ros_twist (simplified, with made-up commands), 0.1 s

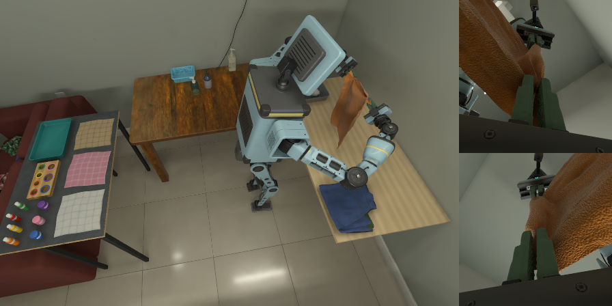R 497 -78 1264, -1 100 3, -59 2 -81, 5. L 499 119 1260, -2 -100 3, 60 2 80, 7. Base. Camera -341 -901 2207, 5 55 -83, 99 -15 -4

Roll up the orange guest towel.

right_twist: {linear: {x: 0.007, y: 0.003, z: -0.002}, angular: {x: 0.01, y: 0.45, z: 0.01}}
right_gripper: {position: 0.003}
left_twist: {linear: {x: 0.009, y: -0.003, z: -0.005}, angular: {x: -0.02, y: 0.51, z: -0.01}}
left_gripper: {position: 0.006}
cmd_vel: {linear: {x: 0.000, y: 0.000}, angular: {z: 0.00}}
